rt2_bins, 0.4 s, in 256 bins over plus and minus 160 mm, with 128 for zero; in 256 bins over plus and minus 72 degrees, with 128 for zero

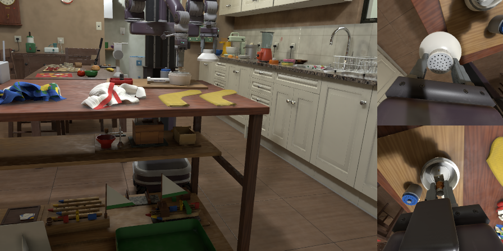R 558 14 974, 0 0 -100, 100 -1 0, 21. L 443 192 1042, 0 0 -100, -51 -86 0, 57. Base. Camera 2162 -284 1091, -94 21 -26, 21 98 4

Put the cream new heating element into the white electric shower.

0 128 127 104 129 128 127 255 128 128 128 128 128 128 127 128 128 128
